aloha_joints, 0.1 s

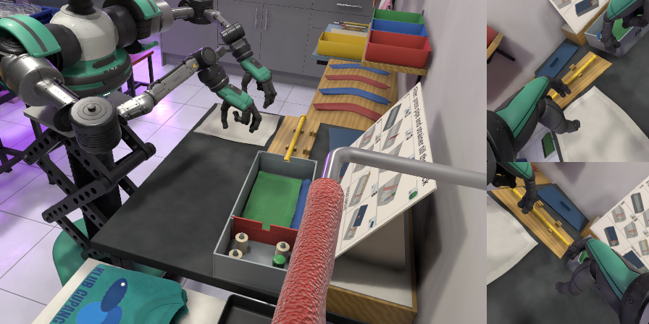R joints 83 17 -76 102 45 -84 60, 498 88 120, -1 0 -100, 94 35 -1, 62, tips 15 8 125, 23 85 125, 6 85 125, -10 40 66, -22 39 60. L joints 86 81 -78 129 61 -65 50, 474 263 122, 0 -1 -100, -100 5 0, 62, tips 15 -8 124, 23 -85 126, 6 -85 125, -10 -40 66, -21 -39 60. Torso joints 225. Base. Camera 909 -796 664, -33 75 -57, 90 43 4
[1.504, 1.415, -1.362, 2.243, 1.066, -1.138, 0.880, 0.64, 0.015, -0.008, 0.124, 0.023, -0.085, 0.126, 0.006, -0.085, 0.125, -0.010, -0.040, 0.066, -0.021, -0.039, 0.060, 1.452, 0.289, -1.322, 1.774, 0.793, -1.462, 1.047, 0.64, 0.015, 0.008, 0.125, 0.023, 0.085, 0.125, 0.006, 0.085, 0.125, -0.010, 0.040, 0.066, -0.022, 0.039, 0.060, 0.225, 0.000, 0.000, 0.000]

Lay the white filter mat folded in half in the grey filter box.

[1.470, 1.585, -1.364, 2.292, 1.115, -1.037, 0.779, 0.64, 0.015, -0.009, 0.124, 0.023, -0.085, 0.126, 0.006, -0.085, 0.125, -0.010, -0.040, 0.066, -0.022, -0.039, 0.060, 1.441, 0.184, -1.351, 1.763, 0.745, -1.511, 1.132, 0.64, 0.015, 0.008, 0.125, 0.023, 0.085, 0.125, 0.006, 0.085, 0.125, -0.010, 0.041, 0.065, -0.021, 0.039, 0.060, 0.225, 0.000, 0.000, 0.000]
